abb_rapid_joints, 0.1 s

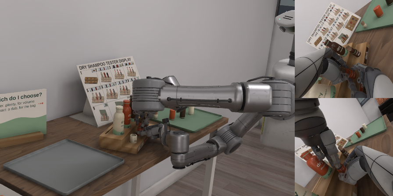R joints 34 -2 -62 81 -51 -108 169, 627 26 882, 96 5 -26, 5 -100 0, 11, tips 16 32 134, 16 70 135, 7 48 68, -11 46 60. L joints 79 44 -90 120 32 -70 70, 630 26 917, 22 19 -96, -83 55 -8, 11, tips 16 -37 134, 26 -66 136, 7 -63 135, -11 -44 65. Torso joints 677. Base. Camera -22 1462 1497, 39 -88 -28, -90 -42 7
T_ROB_R: MoveAbsJ [33.8,-1.8,-62.1,81.2,-50.6,-107.6,169.0], vmax, fine, tool0;
T_ROB_R: g_MoveTo 10.6;
T_ROB_R: Set_thumb [15.6,32.2,133.7];
T_ROB_R: Set_index [16.2,69.7,135.1];
T_ROB_R: Set_middle [6.9,48.1,68.0];
T_ROB_R: Set_ring [-10.9,46.2,60.5];
T_ROB_L: MoveAbsJ [79.4,44.0,-89.7,119.9,31.7,-70.3,70.1], vmax, fine, tool0;
T_ROB_L: g_MoveTo 11.2;
T_ROB_L: Set_thumb [16.3,-36.9,134.3];
T_ROB_L: Set_index [25.9,-65.8,135.9];
T_ROB_L: Set_middle [6.7,-62.8,134.6];
T_ROB_L: Set_ring [-10.6,-43.7,65.1];
Set_torso [677.3];
Set_base [0.0,0.0,0.0];

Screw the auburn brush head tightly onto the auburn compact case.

T_ROB_R: MoveAbsJ [33.5,-1.8,-62.4,80.5,-50.6,-107.3,169.7], vmax, fine, tool0;
T_ROB_R: g_MoveTo 0.0;
T_ROB_R: Set_thumb [17.6,47.5,129.5];
T_ROB_R: Set_index [18.2,56.0,131.2];
T_ROB_R: Set_middle [6.8,47.9,68.0];
T_ROB_R: Set_ring [-10.8,45.8,60.4];
T_ROB_L: MoveAbsJ [79.3,49.6,-91.8,119.0,33.3,-49.3,51.9], vmax, fine, tool0;
T_ROB_L: g_MoveTo 0.0;
T_ROB_L: Set_thumb [18.3,-57.8,126.3];
T_ROB_L: Set_index [23.3,-52.7,131.5];
T_ROB_L: Set_middle [6.4,-55.7,131.5];
T_ROB_L: Set_ring [-10.6,-44.7,62.9];
Set_torso [682.6];
